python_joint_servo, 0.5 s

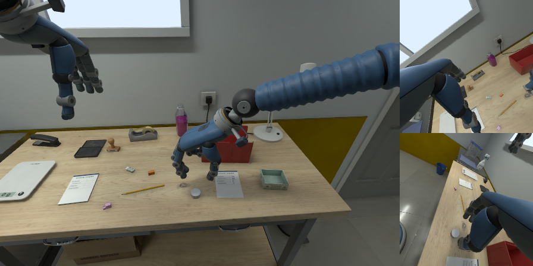R joints 114 33 56 107 -69 -29 -10, 605 -37 118, 0 -1 -100, 33 94 -1, 71, tips 27 27 198, 42 123 200, 11 124 199, -19 65 106. L joints 166 -20 -21 111 56 -35 -49, 653 292 402, 0 0 -100, -100 0 0, 154, tips 27 17 196, 37 -167 198, 7 -168 200, -22 -169 194. Torso joints 330. Camera 110 -8 614, 84 -7 -55, -8 -100 0
right.servo_j([1.992, 0.569, 0.977, 1.871, -1.208, -0.513, -0.175])
right.gripper.move(0.071)
right.move_thumb(0.027, 0.027, 0.198)
right.move_index(0.042, 0.123, 0.200)
right.move_middle(0.011, 0.124, 0.199)
right.move_ring(-0.019, 0.065, 0.106)
left.servo_j([2.904, -0.353, -0.364, 1.933, 0.977, -0.615, -0.850])
left.gripper.move(0.154)
left.move_thumb(0.027, 0.017, 0.196)
left.move_index(0.037, -0.167, 0.198)
left.move_middle(0.007, -0.168, 0.200)
left.move_ring(-0.022, -0.169, 0.194)
torso.move(0.330)

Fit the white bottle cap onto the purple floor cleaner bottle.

right.servo_j([1.907, 0.566, 1.010, 1.837, -1.177, -0.514, -0.324])
right.gripper.move(0.072)
right.move_thumb(0.027, 0.026, 0.198)
right.move_index(0.042, 0.124, 0.199)
right.move_middle(0.012, 0.124, 0.200)
right.move_ring(-0.019, 0.065, 0.107)
left.servo_j([2.904, -0.353, -0.365, 1.933, 0.976, -0.617, -0.850])
